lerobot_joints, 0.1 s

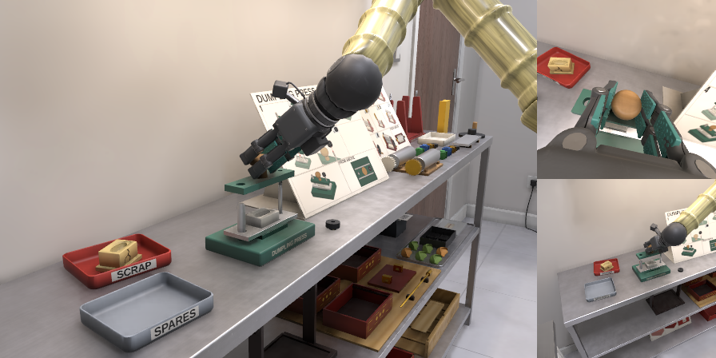R joints 142 28 55 130 74 79 119, 662 -95 166, 72 -29 -63, -37 -93 0, 41. Torso joints 479. Camera 420 768 373, 25 -93 -26, -97 -26 -1
{"j1.pos": 142.4, "j2.pos": 28.3, "j3.pos": 54.5, "j4.pos": 130.1, "j5.pos": 73.7, "j6.pos": 78.7, "j7.pos": 118.6, "grip.pos": 36, "t1.pos": 479.3}

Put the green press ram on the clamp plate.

{"j1.pos": 142.2, "j2.pos": 28.2, "j3.pos": 54.4, "j4.pos": 130.4, "j5.pos": 73.4, "j6.pos": 78.8, "j7.pos": 119.0, "grip.pos": 27, "t1.pos": 479.5}
